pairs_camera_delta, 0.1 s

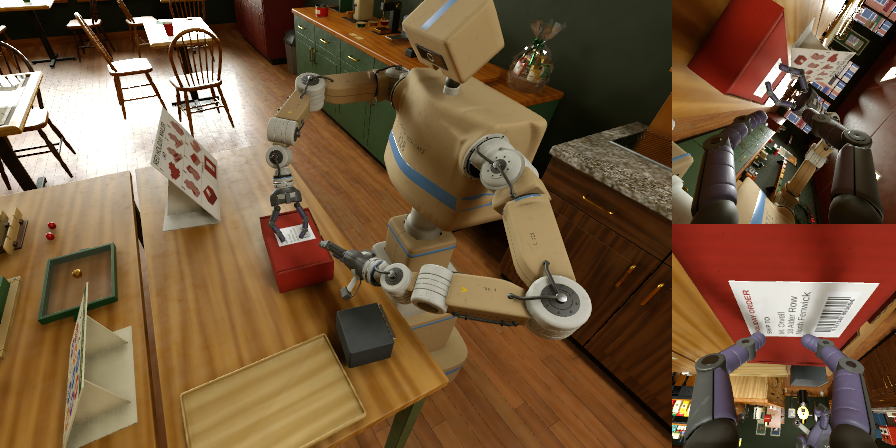R -133 35 1053, 13 97 21, 94 -18 28, 40, tips 0 -29 146, 0 28 147. L -14 67 891, -62 -24 74, -58 -50 -64, 39, tips 0 29 146, 0 -27 147. Base. Camera 825, 2 -75 -66

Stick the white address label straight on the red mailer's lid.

R: position x=+0 y=+7 z=+7 rotation rx=-0.1 ry=+0.0 rz=+0.1 grip=+1 thumb thumb_x=+0 thumb_y=+0 thumb_z=+0 index index_x=+0 index_y=+1 index_z=-1 | L: position x=+0 y=-1 z=+0 grip=+1 thumb thumb_x=+0 thumb_y=-1 thumb_z=+0 index index_x=+0 index_y=+0 index_z=+0 | base forward=+0 left=+0 turn_left=+0.0
